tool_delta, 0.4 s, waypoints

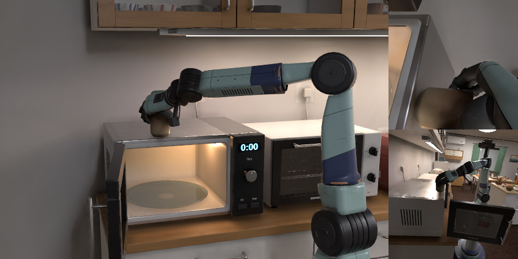R -114 239 1427, 4 63 77, -98 -14 16, 55, tips 15 8 124, 21 78 125, 4 78 125, -12 79 122, -28 75 109. Camera 1428, 0 18 98, 100 0 0

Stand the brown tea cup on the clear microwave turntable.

R494489471504499503484t501524497i499486498m500492499r500497499l500498500
